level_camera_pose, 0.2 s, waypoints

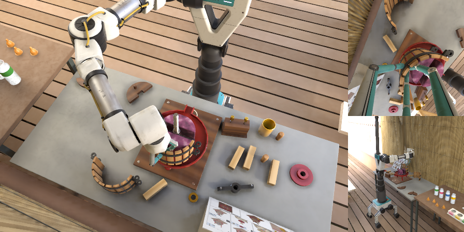R -60 839 315, 4 99 12, 38 -13 92, 4, tips 0 -12 197, 2 5 198, -5 5 197. Base. Camera 1091, -2 88 48, 100 2 0
R485710329504599512538487592004t500500500i500500500m500500500 B500500500

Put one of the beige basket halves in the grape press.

R487713330505599513538486591058t500534484i460472471m538475475
